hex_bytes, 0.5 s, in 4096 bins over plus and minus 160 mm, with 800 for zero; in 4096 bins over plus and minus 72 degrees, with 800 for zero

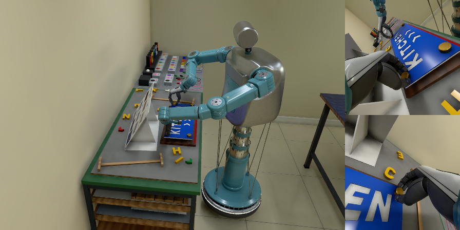R 35 920 1761, -3 100 0, -89 -3 45, 20, tips 14 29 124, 23 64 125, 6 64 125. L -7 922 1371, 0 100 4, -5 4 -100, 20, tips 17 -30 124, 24 -65 125, 6 -65 125. Base. Camera 1820, 1 50 86, 100 -2 0

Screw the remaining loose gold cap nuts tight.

7FE7FF8097FA7FB8C6F2480080080080080080080080080080A802800800800800F2D800800800800800800800800800800800800
